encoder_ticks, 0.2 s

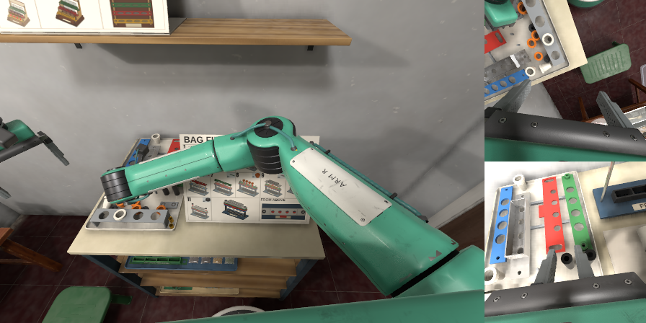R joints 85 -20 -107 73 -135 85 108, 588 249 105, 70 -7 -71, -10 -100 0, 30. L joints 115 80 -104 114 -82 98 -96, 469 461 273, -1 0 -100, -78 63 0, 110. Torso joints 656. Base. Camera 135 -3 628, 69 -6 -72, -8 -100 0
3011,1823,831,2874,510,3011,3273,30,3353,2964,869,3340,1116,3168,957,110,656,0,0,2048

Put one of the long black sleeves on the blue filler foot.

2996,1821,818,2866,500,3001,3279,30,3354,2964,869,3340,1116,3168,957,110,656,0,0,2048
